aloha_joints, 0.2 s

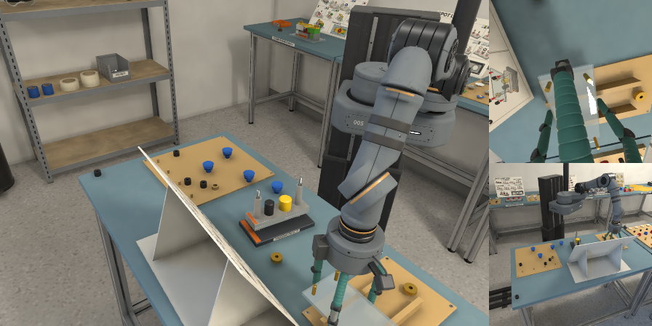R joints -54 69 60 92 -8 32 70, 547 26 22, 1 0 -100, -100 6 -1, 117. Torso joints 870. Base. Camera 1089 20 678, -79 -30 -54, -37 93 2
[-0.950, 1.202, 1.040, 1.608, -0.142, 0.566, 1.229, 0.91, 0.870, 0.000, 0.000, 0.000]

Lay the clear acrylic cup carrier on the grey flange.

[-0.956, 1.213, 1.006, 1.632, -0.146, 0.576, 1.222, 0.83, 0.870, 0.000, 0.000, 0.000]
